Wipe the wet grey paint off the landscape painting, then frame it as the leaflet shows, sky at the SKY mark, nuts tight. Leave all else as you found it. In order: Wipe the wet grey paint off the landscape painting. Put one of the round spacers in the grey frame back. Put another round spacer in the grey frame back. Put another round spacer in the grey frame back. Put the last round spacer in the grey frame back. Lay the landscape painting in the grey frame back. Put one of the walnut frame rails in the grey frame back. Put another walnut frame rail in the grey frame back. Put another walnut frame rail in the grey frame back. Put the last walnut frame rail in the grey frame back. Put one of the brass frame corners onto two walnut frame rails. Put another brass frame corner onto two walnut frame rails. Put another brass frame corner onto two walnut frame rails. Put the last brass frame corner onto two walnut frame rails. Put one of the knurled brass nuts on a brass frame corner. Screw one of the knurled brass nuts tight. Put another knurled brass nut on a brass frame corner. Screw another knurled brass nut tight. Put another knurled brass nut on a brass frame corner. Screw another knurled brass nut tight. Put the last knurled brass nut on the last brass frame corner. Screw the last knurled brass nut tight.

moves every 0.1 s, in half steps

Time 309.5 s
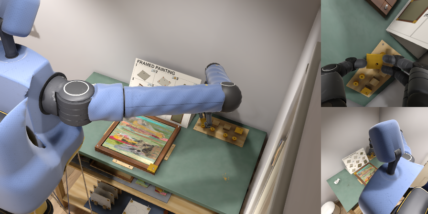C544 R584867600501600500480500598035t500470658i515528660m485528660e579732504

R369492475499440504500e503492492
R367496474499440504500
R366496476499440502500
R366496476499438502500
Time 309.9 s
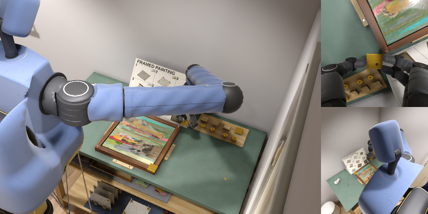C544 R557867594501600500441500581035t500470658i515528660m485528660e579730501

R366498476497438501500e496500522
R366498476497440501500e496496530
R366496476499440502500e492502535
R369496475499440502500e491506537
